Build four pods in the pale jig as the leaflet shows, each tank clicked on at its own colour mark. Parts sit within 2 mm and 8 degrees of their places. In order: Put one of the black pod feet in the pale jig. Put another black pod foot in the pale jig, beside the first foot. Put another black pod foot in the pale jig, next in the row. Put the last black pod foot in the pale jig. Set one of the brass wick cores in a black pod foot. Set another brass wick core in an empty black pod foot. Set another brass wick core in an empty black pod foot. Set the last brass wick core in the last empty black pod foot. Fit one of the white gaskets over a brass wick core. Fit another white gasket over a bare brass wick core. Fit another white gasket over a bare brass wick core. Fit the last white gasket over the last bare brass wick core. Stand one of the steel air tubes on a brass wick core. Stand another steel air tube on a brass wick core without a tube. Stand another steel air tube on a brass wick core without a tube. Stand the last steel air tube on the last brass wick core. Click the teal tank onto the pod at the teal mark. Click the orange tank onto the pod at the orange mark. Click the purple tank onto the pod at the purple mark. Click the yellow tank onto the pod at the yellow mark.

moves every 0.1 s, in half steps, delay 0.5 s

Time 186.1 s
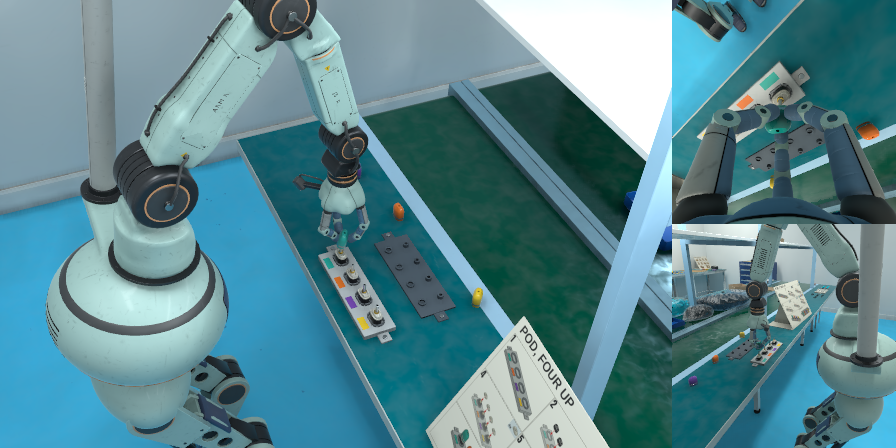C544 R509819573500600501572499569015t500486644i510504644m480508647e481675557

R494500498503468490500
R497500498500470490500t499507497
R497500498500476490500
R497500500501484493500t499508496i495499497m520488488
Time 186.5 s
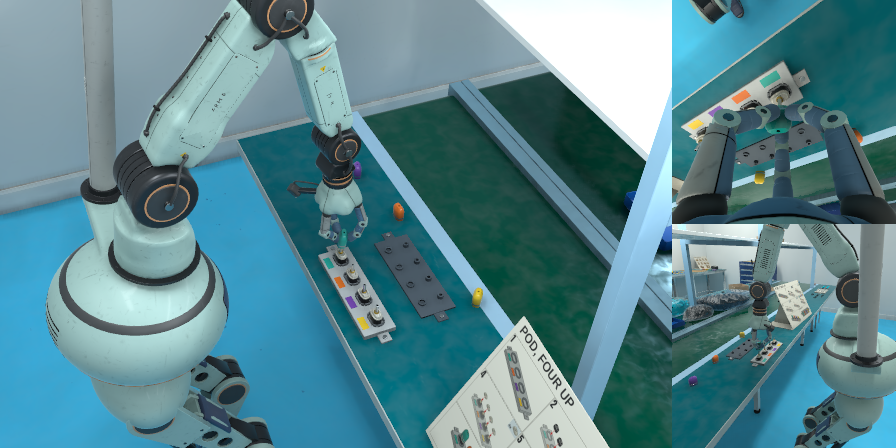C544 R508819573505600503559494580015t500486644i510505644m480508647e480674557

R500500500500490497500t499508496i495498497
R500500500t499509496
Rt499510496i496497498
Rt499510495m518487489
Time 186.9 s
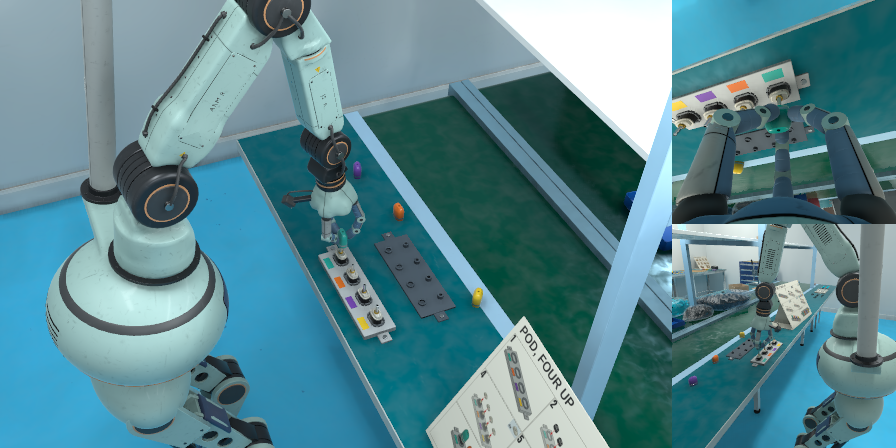C544 R507819573512599507539489592016t500485644i509509645m481508647e478673556

Rt499510495
Rt499510495
R501498498t499508496i496499498m514488491
R501498498498502503500t499507497i498499499m512490493
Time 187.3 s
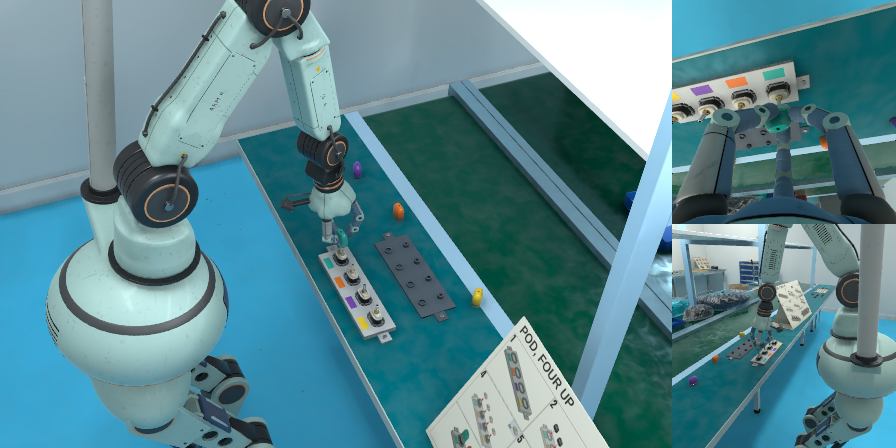C544 R507819573513599508532488594016t500484645i510509645m483509646e478673556

R502500501495504509500t499506497m511491494
R502502507492506517500t499505498i499499499m510492495
R504500508491506518500t499505498m509492495
R503500505492504514500t499504498m508493496
